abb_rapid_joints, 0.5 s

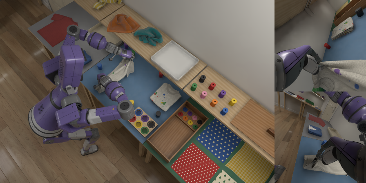R joints 134 21 -106 127 -101 35 -153, 313 113 870, -11 6 -99, 7 100 5, 0, tips 14 52 120, 24 54 125, 4 51 123, -12 51 122. L joints 134 63 -112 109 -128 36 -147, 605 237 871, 29 11 -95, -84 51 -20, 0, tips 16 -46 122, 20 -60 125, 4 -58 124, -13 -54 122. Torso joints 320. Base. Camera 230 -779 2353, 19 43 -88, 92 -39 1
T_ROB_R: MoveAbsJ [134.4,21.2,-106.1,127.0,-100.5,34.8,-152.9], vmax, fine, tool0;
T_ROB_R: g_MoveTo 0.0;
T_ROB_R: Set_thumb [14.4,52.2,119.6];
T_ROB_R: Set_index [23.9,54.2,124.9];
T_ROB_R: Set_middle [4.0,51.0,122.7];
T_ROB_R: Set_ring [-12.4,50.5,122.0];
T_ROB_L: MoveAbsJ [134.1,63.1,-111.9,109.1,-127.8,36.5,-146.8], vmax, fine, tool0;
T_ROB_L: g_MoveTo 0.0;
T_ROB_L: Set_thumb [16.2,-45.6,121.7];
T_ROB_L: Set_index [19.7,-60.4,125.5];
T_ROB_L: Set_middle [3.9,-57.5,124.1];
T_ROB_L: Set_ring [-12.7,-54.0,121.8];
Set_torso [320.2];
Set_base [0.0,0.0,0.0];

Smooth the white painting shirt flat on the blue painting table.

T_ROB_R: MoveAbsJ [129.0,31.4,-111.7,128.6,-103.8,27.4,-166.6], vmax, fine, tool0;
T_ROB_R: Set_thumb [18.7,69.7,109.5];
T_ROB_R: Set_index [20.0,38.2,116.8];
T_ROB_R: Set_middle [4.4,47.1,120.9];
T_ROB_R: Set_ring [-12.5,50.5,122.0];
T_ROB_L: MoveAbsJ [132.4,51.9,-114.4,99.7,-119.1,36.4,-151.3], vmax, fine, tool0;
T_ROB_L: Set_thumb [18.6,-68.4,109.7];
T_ROB_L: Set_index [19.7,-40.4,117.5];
T_ROB_L: Set_middle [4.5,-51.0,121.0];
T_ROB_L: Set_ring [-12.7,-54.8,121.8];
Set_torso [318.0];
